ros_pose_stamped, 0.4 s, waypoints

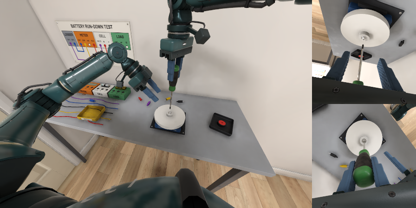R 478 46 1072, -1 0 -100, -86 51 1, 29. L 471 110 982, 6 -65 -76, 100 8 1, 56. Base. Camera 111 21 1243, 74 19 -65, 25 -97 0
right_pose: {position: {x: 0.4780, y: 0.0456, z: 1.0719}, orientation: {x: 0.495, y: -0.869, z: 0.000, w: 0.005}}
right_gripper: {position: 0.0289}
left_pose: {position: {x: 0.4708, y: 0.1102, z: 0.9822}, orientation: {x: 0.637, y: 0.688, z: -0.231, w: 0.260}}
left_gripper: {position: 0.0557}
base: {forward: 0.0000, left: 0.0000, turn_left: 0.000}

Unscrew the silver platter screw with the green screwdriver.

right_pose: {position: {x: 0.4759, y: 0.0437, z: 1.0578}, orientation: {x: 0.496, y: -0.868, z: 0.000, w: 0.005}}
right_gripper: {position: 0.0000}
left_pose: {position: {x: 0.4707, y: 0.1103, z: 0.9823}, orientation: {x: 0.637, y: 0.688, z: -0.231, w: 0.260}}
base: {forward: 0.0003, left: -0.0001, turn_left: 0.000}
